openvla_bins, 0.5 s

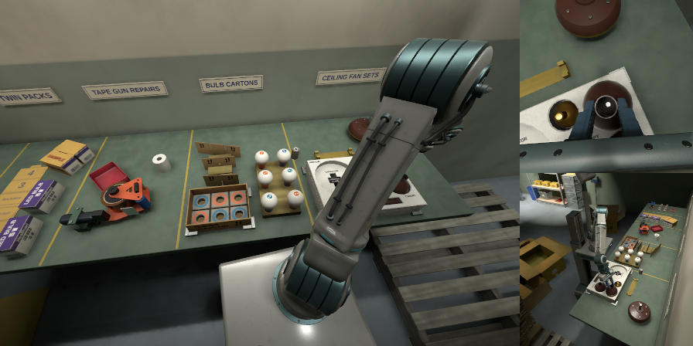R 500 -81 742, 8 22 97, 98 16 -12, 30. Base. Camera 668, 0 -62 -79

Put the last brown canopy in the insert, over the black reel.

128 141 145 128 128 128 65 128 128 128
